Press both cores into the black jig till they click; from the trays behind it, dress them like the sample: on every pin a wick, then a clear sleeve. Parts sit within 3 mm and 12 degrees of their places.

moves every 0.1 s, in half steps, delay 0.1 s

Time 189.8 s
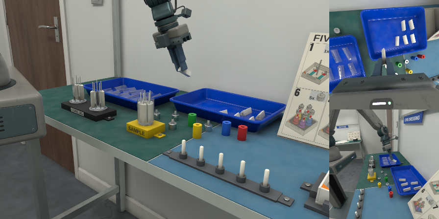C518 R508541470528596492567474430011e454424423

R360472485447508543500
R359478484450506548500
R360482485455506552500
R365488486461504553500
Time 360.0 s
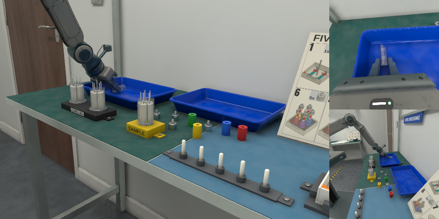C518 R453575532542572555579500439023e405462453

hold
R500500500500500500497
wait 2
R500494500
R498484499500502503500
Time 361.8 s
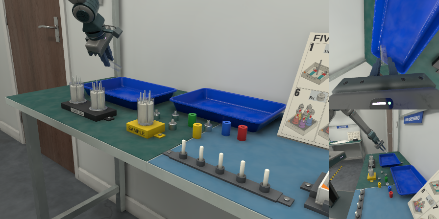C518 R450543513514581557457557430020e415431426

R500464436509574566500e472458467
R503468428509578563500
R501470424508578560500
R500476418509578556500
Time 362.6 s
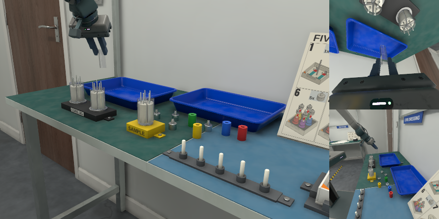C518 R449532483516580558403503524020e406415407

R496498433510548510500
R497500436511546505500
R497504439513542499500
R499506440512538494500
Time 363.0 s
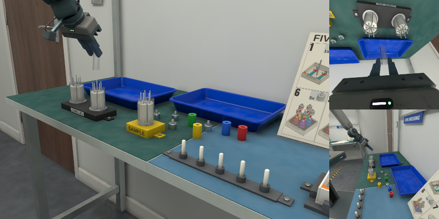C518 R448532469532576557416495553020e396412407

R498510449510532493500
R498514462509526491500
R501516478505516494500
R500512490502508497500
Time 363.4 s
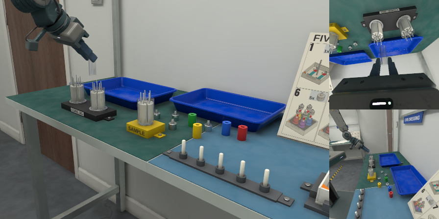C518 R447535461546570555427495568020e389413412

R501506496501504498500
hold
hold
hold
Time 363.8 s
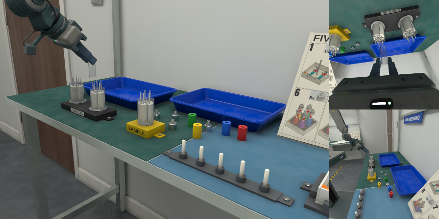C518 R447535460547569554427496569020e389414413

hold
R497508500
R493516503498502499500e492512524
R493524503e491518533
R496526502
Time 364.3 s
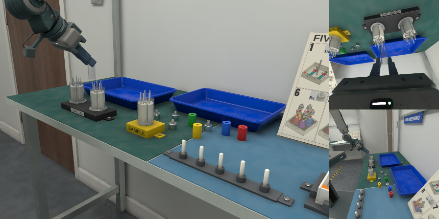C518 R446538461548570554428496569020e388416417

R501528498
R501526498
R500522500
R500518500
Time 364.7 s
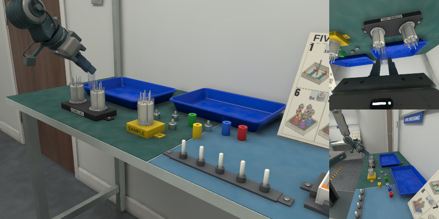C518 R446543461548569553428497569020e390420423

R503514500500502500500
R504510501500504500500
R503506500
R503506500
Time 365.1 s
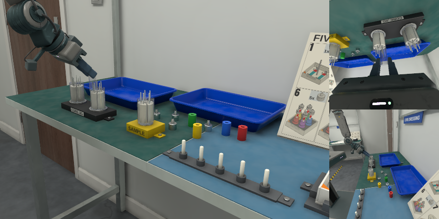C518 R447546461549569553429497571020e390422426

R503508500
R500510500
R498512499500496500500
R498512499500492500506
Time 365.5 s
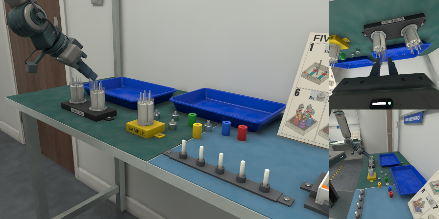C518 R447548461549569553429497570020e391423428

R500508500
R500504500
hold
hold
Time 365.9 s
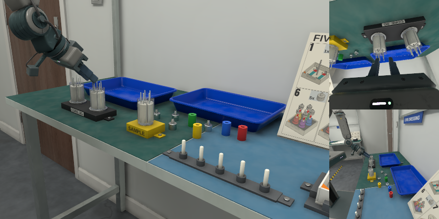C518 R447549461547569554427497568026e393424428

hold
hold
R501486498
R501468498
R500448500
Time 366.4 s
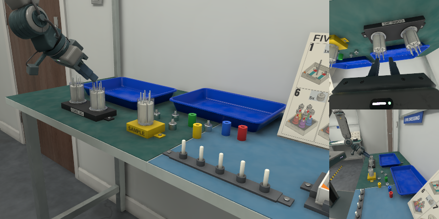C518 R447546461547569554427497568026e392422425

R495434506500498500524
R485416524
R473406540
R460420555
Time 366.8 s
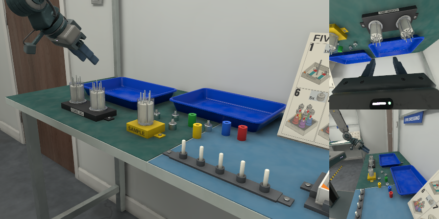C518 R444530465547569555426497567050e385411409

R457448560
R466478550
R479498532
R491504513
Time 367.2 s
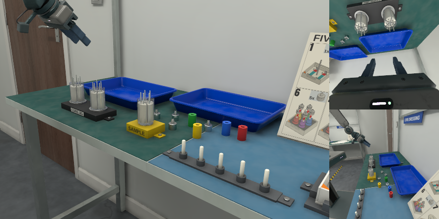C518 R437524475547570555426496567050e377409407

hold
R500500500
hold
hold
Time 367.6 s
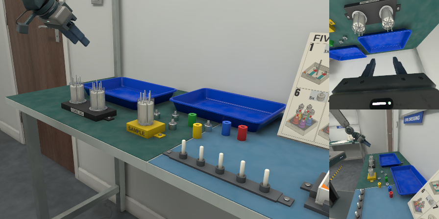C518 R437524475547569555426496567050e377410407

hold
hold
hold
hold
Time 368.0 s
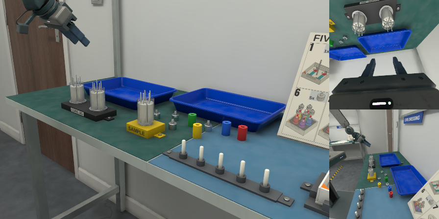C518 R437524476547569555426496567050e377410407

hold
hold
hold
hold
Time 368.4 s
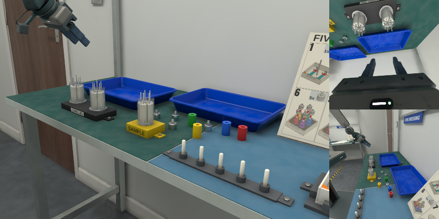C518 R437524476547569555426496567050e377410407

done
